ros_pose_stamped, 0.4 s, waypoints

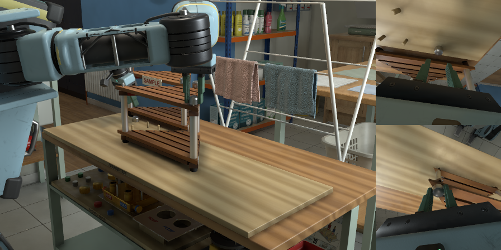R 499 -188 227, 1 0 -100, -65 76 0, 26. L 569 353 96, 37 4 -93, -9 100 1, 38. Base. Camera -150 -1176 510, 51 81 -29, 84 -54 0
right_pose: {position: {x: 0.4992, y: -0.1883, z: 0.2269}, orientation: {x: -0.349, y: 0.937, z: 0.000, w: 0.006}}
right_gripper: {position: 0.0263}
left_pose: {position: {x: 0.5694, y: 0.3532, z: 0.0964}, orientation: {x: -0.044, y: 0.981, z: 0.012, w: 0.188}}
left_gripper: {position: 0.0382}
base: {forward: 0.0000, left: 0.0000, turn_left: 0.000}

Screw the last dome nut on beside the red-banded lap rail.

right_pose: {position: {x: 0.4992, y: -0.1882, z: 0.2239}, orientation: {x: -0.349, y: 0.937, z: 0.000, w: 0.005}}
right_gripper: {position: 0.0003}
left_pose: {position: {x: 0.5821, y: 0.3523, z: 0.0750}, orientation: {x: -0.081, y: 0.975, z: 0.018, w: 0.207}}
